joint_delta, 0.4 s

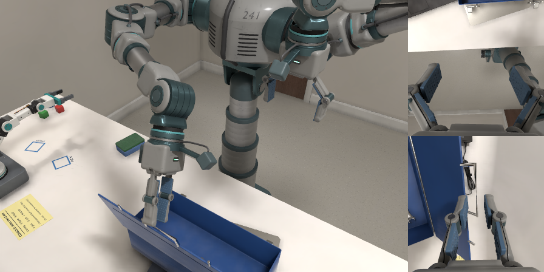R joints 98 -11 -100 62 -108 59 -18, 605 213 309, 54 27 -80, 81 8 58, 24. L joints -6 120 30 125 -54 88 -135, 322 319 447, 0 0 -100, 0 -100 0, 96. Torso joints 401. Camera 838 530 795, -60 -51 -62, -65 76 0

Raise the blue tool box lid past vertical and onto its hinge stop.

R558550508637506540579565 L500500500500500500500500
